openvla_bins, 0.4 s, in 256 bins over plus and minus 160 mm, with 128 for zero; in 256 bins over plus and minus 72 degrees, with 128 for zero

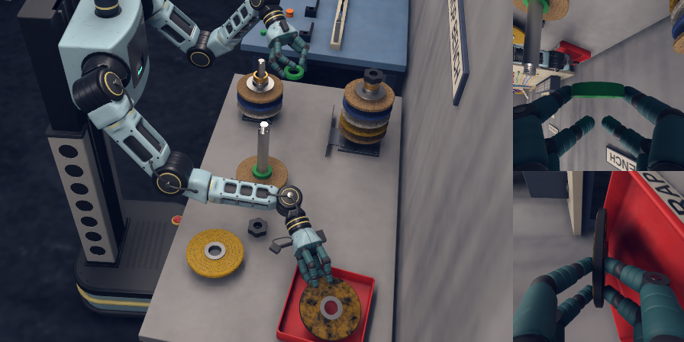R 156 268 1410, 33 86 -39, -13 45 88, 5, tips 19 -10 130, 19 11 130, -19 11 130, -19 -10 130. L 107 -286 1607, 38 91 -17, 89 -31 32, 49, tips 18 32 131, 19 -34 131, -19 -12 127, -19 12 127. Base. Camera 1291, 2 -69 -73

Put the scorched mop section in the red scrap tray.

128 137 137 130 128 129 0 128 128 128 128 128 128 128 128 128 128 128 128 128 128 128 128 128 128 79 128 136 130 128 116 132 128 117 131 128 139 131 128 128 128
